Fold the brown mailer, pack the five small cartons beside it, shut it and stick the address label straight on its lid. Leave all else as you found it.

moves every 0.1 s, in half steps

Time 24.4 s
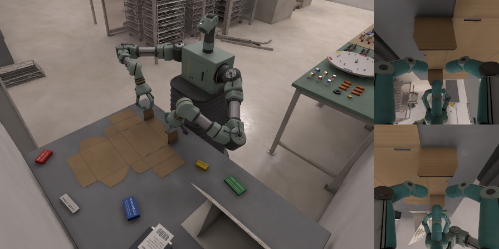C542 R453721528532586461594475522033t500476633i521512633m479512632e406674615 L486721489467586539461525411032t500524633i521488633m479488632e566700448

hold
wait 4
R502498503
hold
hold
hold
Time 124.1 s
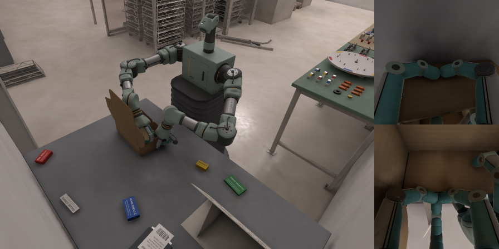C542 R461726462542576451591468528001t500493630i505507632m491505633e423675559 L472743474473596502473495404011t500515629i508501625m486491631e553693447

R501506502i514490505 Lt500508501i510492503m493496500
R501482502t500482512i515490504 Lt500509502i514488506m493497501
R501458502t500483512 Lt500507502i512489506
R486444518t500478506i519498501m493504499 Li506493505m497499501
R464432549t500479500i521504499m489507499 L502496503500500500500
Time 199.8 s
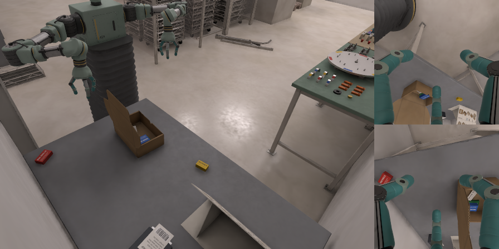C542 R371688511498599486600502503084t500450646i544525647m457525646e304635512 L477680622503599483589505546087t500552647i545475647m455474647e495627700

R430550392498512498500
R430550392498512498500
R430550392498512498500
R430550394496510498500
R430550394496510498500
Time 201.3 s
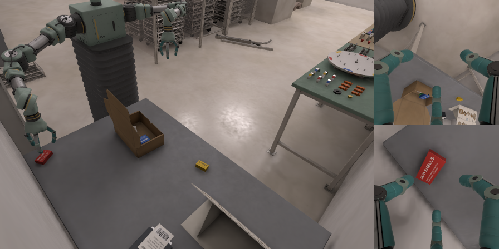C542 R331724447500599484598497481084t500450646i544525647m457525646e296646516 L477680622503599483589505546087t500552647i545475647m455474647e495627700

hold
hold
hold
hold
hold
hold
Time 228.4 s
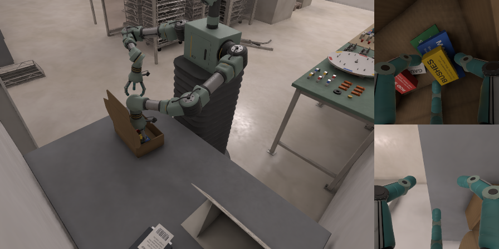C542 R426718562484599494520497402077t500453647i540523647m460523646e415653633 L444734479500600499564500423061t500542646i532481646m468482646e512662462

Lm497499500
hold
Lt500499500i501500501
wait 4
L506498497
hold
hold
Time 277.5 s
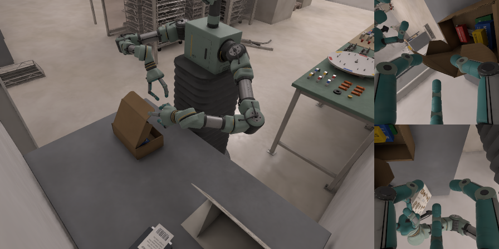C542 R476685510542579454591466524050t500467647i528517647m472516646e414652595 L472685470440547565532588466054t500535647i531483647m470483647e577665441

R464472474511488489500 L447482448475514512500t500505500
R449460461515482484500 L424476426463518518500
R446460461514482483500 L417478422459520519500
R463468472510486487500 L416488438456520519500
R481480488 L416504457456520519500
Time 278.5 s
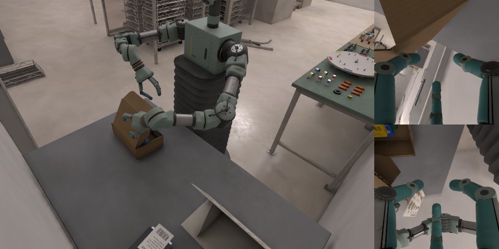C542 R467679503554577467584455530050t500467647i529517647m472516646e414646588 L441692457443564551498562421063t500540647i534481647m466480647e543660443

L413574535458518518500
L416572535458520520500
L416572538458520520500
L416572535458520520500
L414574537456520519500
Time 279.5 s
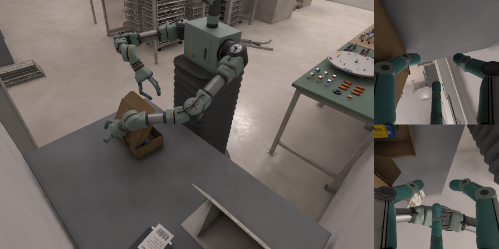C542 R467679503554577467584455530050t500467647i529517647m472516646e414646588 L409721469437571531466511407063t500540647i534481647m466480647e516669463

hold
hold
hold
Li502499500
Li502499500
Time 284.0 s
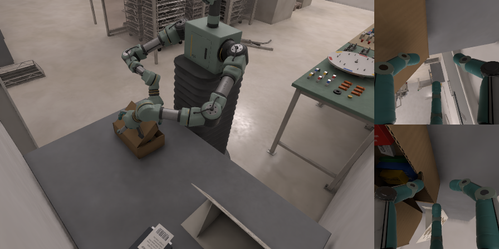C542 R467724500512584447599492509050t500467647i529517647m472516646e422671590 L430706472442573537461515409063t500540647i534480646m466480647e533664449

L570450517
L540470511
Rt500500499
L503496503501502499500
hold
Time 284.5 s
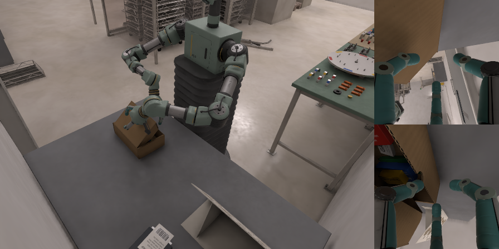C542 R467724500512584447599492509050t500467646i529517647m472516646e422671590 L437701474444573539460518410063t500540647i534480646m466480647e540661445

hold
hold
L509508511500504500500
Rt500500501 L516518518
L523530522500504500500
L526534522
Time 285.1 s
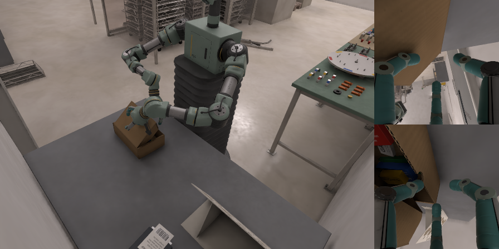C542 R467724500512584447599492509050t500467647i529517647m472516646e422671590 L438703476445573541458518411062t500540647i533480646m466480647e541663445

L526538522i501500501
R501498501t500499500 L523540522
R501490501 L516532515i504498501
R504480504 Li506496501
R517474514 L503514508500500500500i508495502
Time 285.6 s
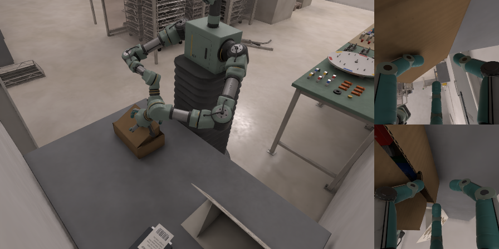C542 R468724501512584447599491509050t500467647i529517647m472516646e422671590 L442709478446573541458518411059t500540647i529484646m466480647e544666446

R533472526500496497500t500504500i496498500m503498500e493486499 L502508507i510494502
R543470539501490487500t500501500m504498500 L506514508i509495501
R540466545504486476500i496497500 L513524510
R513452552505484472500t500502500i499499500m501500500 L516536512
R482438555502486475500t500507498i495497498m505497498 L514546514i510496501
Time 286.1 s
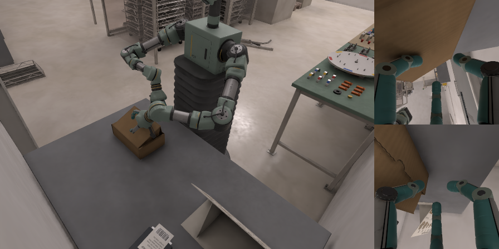C542 R474717508523583449597481514043t500469647i525514647m475515646e419668594 L443712479446574541457518411061t500540647i531481646m466480647e545668446

R450430560501488479500t500504500i498499500m502499500 L509550514i510496501
R433426560500490483500t500503499i495497499m504497499 L504540507
R426424562501490484500t500507497i489494496m510494496 L506528506i506498500
R430428558500492486500t500502500i498499500m502499500 L503508503
R448446542t500498502i504502502m497502502 L501478501i504500501
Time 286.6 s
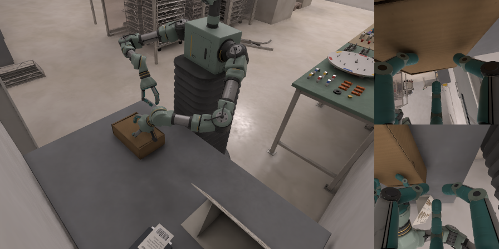C542 R462703520537580452593469521024t500478644i516509644m483510644e414657613 L444720481446573541457518411064t500540647i535478646m466480647e546672448

R473470522500496494500t500496502i507504503 L500450500i505500501
R493488507 L499426499
L499418496i497502500
L500438497i495502500
hold
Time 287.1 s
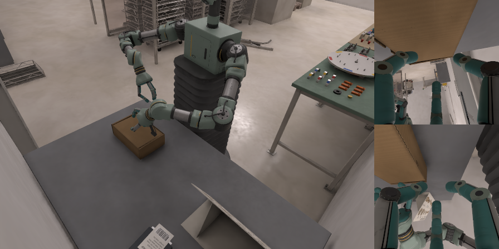C542 R458700522540579453592467523036t500474646i523513647m478513647e413655617 L444708480445573541458518411065t500540647i537479647m466480647e546666445

hold
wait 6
L503496500
hold
hold
L542504491491498489500t500491500i491505500m508505500
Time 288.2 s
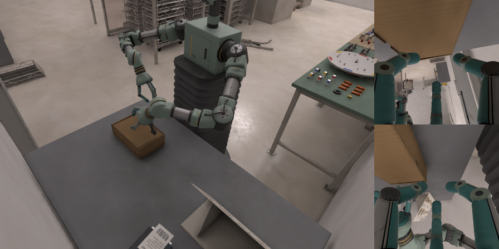C542 R458700522540579453592467523036t500474646i523513647m478513647e413655617 L444707480446573541458518411064t500540647i535480647m466480647e546665445

L583510480484496476500t500487500i488506500m511507500
L618514470478496468500t500487499i488506499m511507499
L630516467475496465500t500487499i488507499m511507499
L631516466475496465500t500495499i493504498m506504498
R501498501 L630518467475496462500t500486494i482511491m518510491
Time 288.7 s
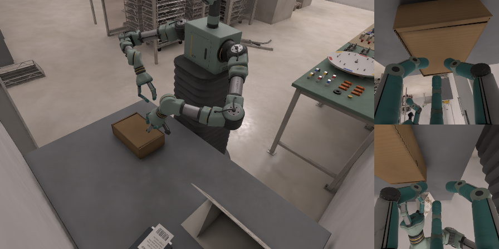C542 R459700522540579453592467523036t500474646i523513647m478513647e413655617 L464710474460587528463513408028t500522646i519489646m480489646e556658440

L628518466475494462500t500498500i498501500m502501500
L627518467475494462500t500490496i488507494m512507494
L630518467475494462500t500504503i505497504m495497504
L630518467475496462500t500496499i494503498m505503498
L630520467475496462500t500488495i485509491m514508492
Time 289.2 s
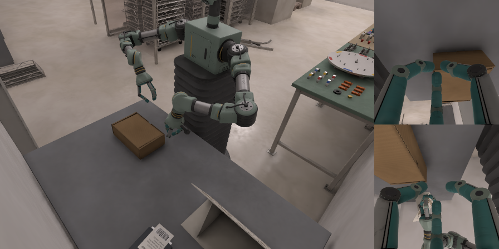C542 R458700522540579453592467523036t500474646i523513647m478513647e413655617 L491715466483598511470506405012t500516644i511493644m488493644e567650437

L623518468477496464500t500503502i505497503m495497503
L589512477483496475500
hold
hold
hold
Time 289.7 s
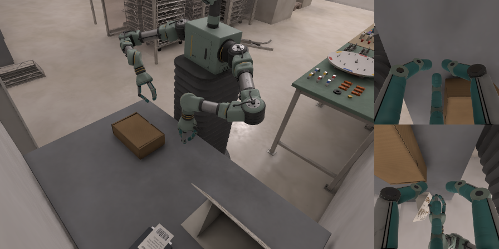C542 R459700522540579453592467523036t500474646i523513647m478513647e413655617 L508717462499600500472500404020t500518646i515491646m484491646e573647436

hold
hold
hold
B499503504
B497512515
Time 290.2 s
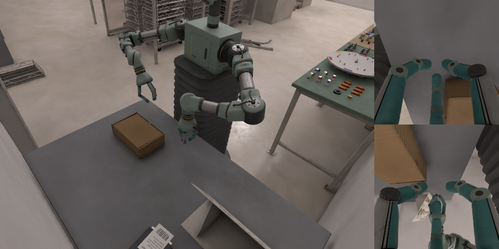C542 R459700522540578453591467523036t500474646i523513647m478513647e414655617 L509717461500600500473500404021t500519646i516491647m484491646e574647436

B494525532
L510500496500500500500 B490538548
B487548561
B485555569
B484557573
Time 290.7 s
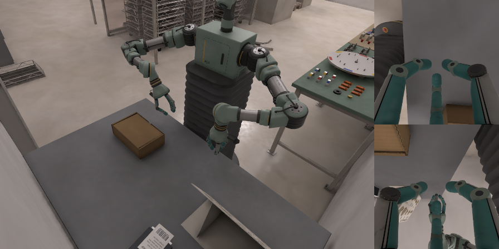C542 R491700493549579462585467541036t500474646i523513647m478513647e425655582 L552718443500600500492500400021t500519646i516491647m484491646e614646432

B484556571
B485550564
B488541553
B492529538
B496516521
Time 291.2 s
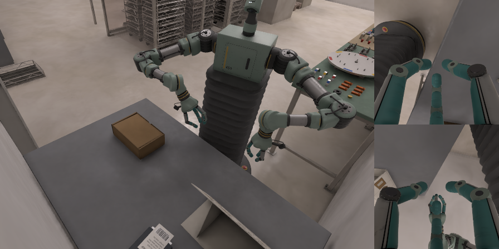C542 R526699473554579472576467556036t500474646i523513647m478513647e446655546 L595718436499600500511500401021t500519646i516491647m484491646e661646436

B501508512
B508511517
B516521533
B522532549
B527540562
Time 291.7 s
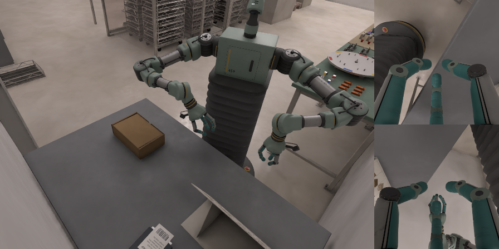C542 R538700457558578477569467564036t500474646i523513647m478513647e454655523 L611717428501600500522499402021t500519646i516491647m484491646e678647436

B530546570
B532548573
B530546570
B527541563
B522533552
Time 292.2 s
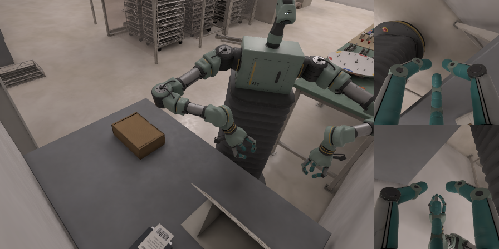C542 R576700427561579491554467577036t500474646i523513647m478513647e479655470 L654718415500600500543500410021t500519646i516491647m484491646e719646439

B516523537
B508512519
hold
hold
hold
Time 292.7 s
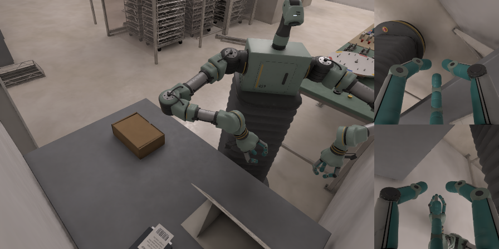C542 R588700422562579495548467581036t500474646i523513647m478513647e488655456 L666717414500600500549500413021t500519646i516491647m484491646e729646441

hold
hold
hold
hold
hold
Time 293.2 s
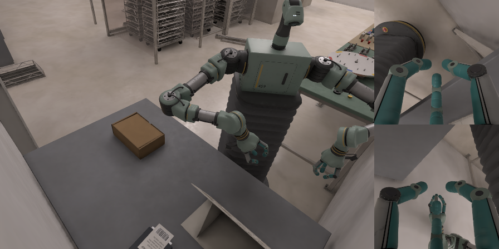C542 R588700421562579495548467581036t500474646i523513647m478513647e489655456 L666718414500600500549500413021t500519646i516491647m484491646e729647442

hold
hold
hold
hold
hold
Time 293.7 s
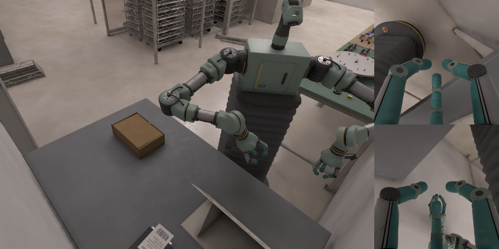C542 R588700421562579495548467581036t500474646i523513647m478513647e489655456 L666718414500600500549500413021t500519646i516491647m484491646e729646442

hold
R504496504498498496500
R510494506494494492500
R518494508490488484500
R526490508486484478500
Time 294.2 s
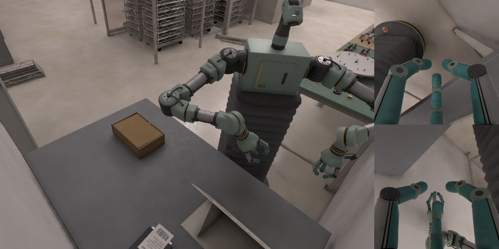C542 R589699422565576495545467583036t500474646i523513647m478513647e488656456 L666717414500600500549500413021t500519646i516491647m484491646e729646442

R532488508482482472500
R536482506476482466500
R536476504470482460500
R536470500462484454500
R532466496454488452500
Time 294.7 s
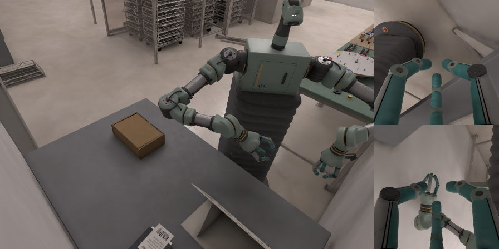C542 R598695422583555492524476594036t500474646i523513647m478513647e488664461 L666717414500600500549500413021t500519646i516491647m484491646e729646442

R524462488447494451500e494554546
R512458478441504451500e495554552
R498456468438514455500e495554558
R480460458434526459500e495558566
R459464450432538467500e495558572
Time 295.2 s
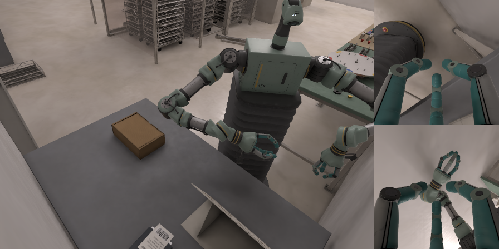C542 R599686415594518471527510596036t500474646i523513647m478513647e486675472 L666717414500600500549500413021t500519646i516491647m484491646e729646442

R437476443432550475500e495554576
R415486439434562487500
R393502439438572501500e497546582
R373516445444578515500e499542586
R358534453452584526500e499536586
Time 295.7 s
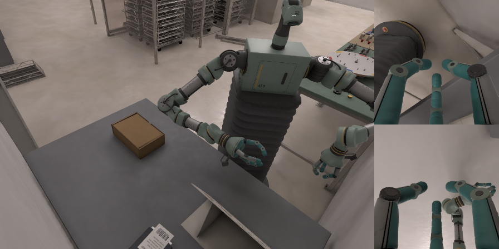C542 R582684403576494435561542567036t500474646i523513647m478513647e485684488 L666718414500600500549500413021t500519646i516491647m484491646e729647442

R346548464460586538500e499530584
R338560480470586548500e499524580
R334570496483582558500e499518578
R334576512493578564500e499512574
R338576526503574568500e499508570
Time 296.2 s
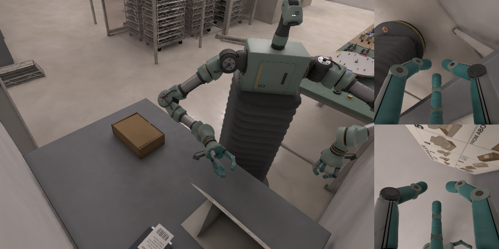C542 R548696397530496405565574517036t500474646i523513647m478513647e483688505 L666717414500600500549500413021t500519646i516491647m484491646e729647442

R348576538509568568500e501504564
R358570547517560566500e501502558
R373564553521552564500e501498552
R389556555523544558500e500498546
R405548555523536552500e500498538
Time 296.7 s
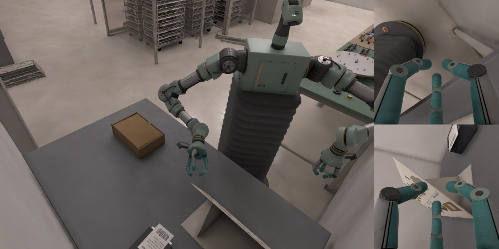C542 R516712407485511402526596507036t500474646i523513647m478513647e483687518 L666717414500600500549500413021t500519646i516491647m484491646e729646442

R423538551522530544500e500498530
R438528543518524536500e502500524
R456518532514518526500e502500516
R472510520510512516500e502502510
R486504512
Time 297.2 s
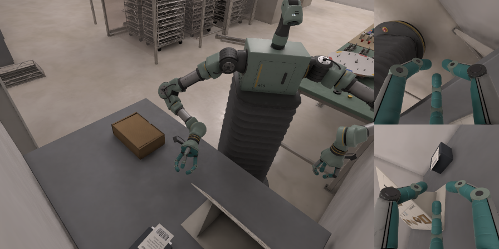C542 R504718414469517407506599516036t500474646i523513647m478513647e483686523 L666717414500600500549500413021t500519646i516491647m484491646e729646441

hold
hold
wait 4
R502496500
hold
hold
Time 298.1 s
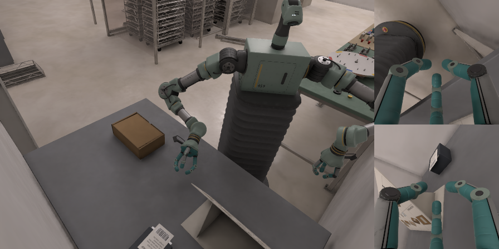C542 R504718414468518407506598517036t500474646i523513647m478513647e483687523 L666717414500600500549500413021t500519646i516491647m484491646e729647441

hold
hold
R492502468
R481506432
R473510402
R471512392500498500500
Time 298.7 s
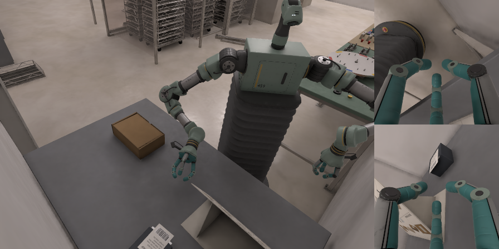C542 R501719404468517407506598516036t500474646i523513647m478513647e484689518 L666717414500600500549500413021t500519646i516491647m484491646e729647441

R471512392
R471510392
R471510394
R471510394
R477510402
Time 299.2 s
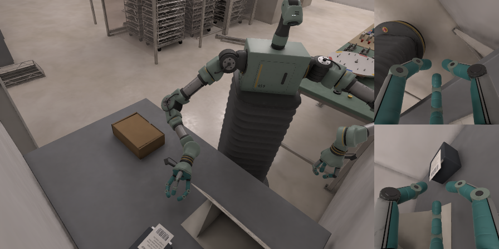C542 R495722381469517407506599516036t500474646i523513647m478513647e488693501 L666717414500600500549500413021t500519646i516491647m484491646e729647442

R483508412
R491506422
R493506426
R491506426
R493506428
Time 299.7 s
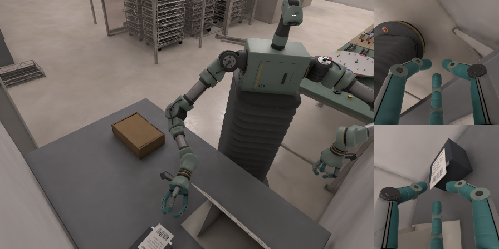C542 R493724364469517407505599516036t500474646i523513647m478513647e494694487 L666717414500600500549500413021t500519646i516491647m484491646e729647442

R493504450
R498500474
hold
hold
hold
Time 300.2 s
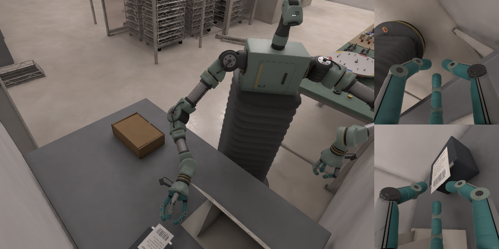C542 R492725359469517407506598516036t500474646i523513647m478513647e497694481 L666717414500600500549500413021t500519646i516491647m484491646e729647442

hold
R496508492500498500500
R494516480500496500500
R490520470
R490514464500496500500
